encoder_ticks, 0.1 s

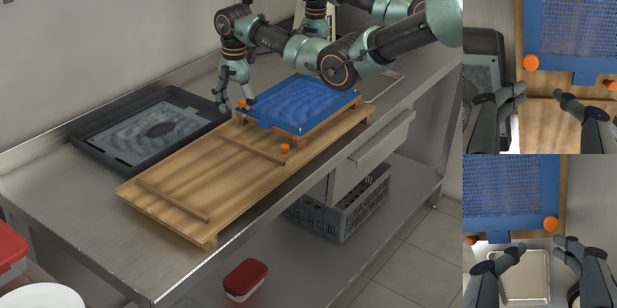R joints 45 -7 53 -5 -98 5, 643 -173 1012, -1 0 -100, 100 -1 -1, 41, tips 0 -30 145, 12 29 147, -12 28 147. L joints 46 -7 51 -5 -97 4, 649 175 1011, -1 0 -100, -100 0 1, 41, tips 0 30 145, 12 -29 147, -12 -28 146. Torso joints 895. Base. Camera -161 1150 1715, 54 -64 -55, -77 -64 -1
2561,1970,2646,1993,935,2101,41,0,-30,145,12,29,147,-12,28,147,2573,1973,2623,1996,950,2093,41,0,30,145,12,-29,147,-12,-28,146,895,0,0,2048

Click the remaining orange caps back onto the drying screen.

2545,1968,2678,1990,921,2099,41,0,-30,145,12,29,147,-12,28,147,2555,1972,2659,1993,935,2091,41,0,30,145,12,-28,147,-12,-29,146,895,-45,0,2048
